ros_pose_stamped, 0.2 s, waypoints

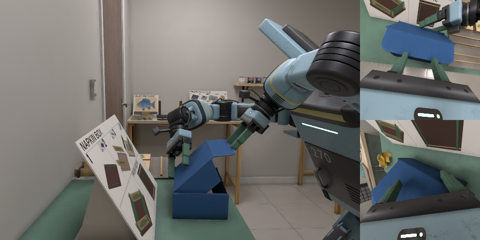R 611 -71 99, 10 68 -72, 32 -71 -62, 101. L 445 -19 195, 64 -8 -76, -13 -99 0, 60. Base. Camera 723 748 387, -14 -98 -15, -99 14 1
right_pose: {position: {x: 0.6107, y: -0.0710, z: 0.0991}, orientation: {x: -0.919, y: -0.133, z: -0.108, w: 0.355}}
right_gripper: {position: 0.1006}
left_pose: {position: {x: 0.4446, y: -0.0191, z: 0.1950}, orientation: {x: 0.937, y: -0.063, z: 0.343, w: 0.022}}
left_gripper: {position: 0.0599}
base: {forward: 0.0000, left: 0.0000, turn_left: 0.000}

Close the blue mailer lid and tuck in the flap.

right_pose: {position: {x: 0.6080, y: -0.0698, z: 0.0983}, orientation: {x: -0.922, y: -0.132, z: -0.104, w: 0.348}}
right_gripper: {position: 0.1001}
left_pose: {position: {x: 0.4494, y: -0.0191, z: 0.1686}, orientation: {x: 0.924, y: -0.060, z: 0.378, w: 0.018}}
left_gripper: {position: 0.0602}
base: {forward: 0.0001, left: -0.0002, turn_left: 0.000}
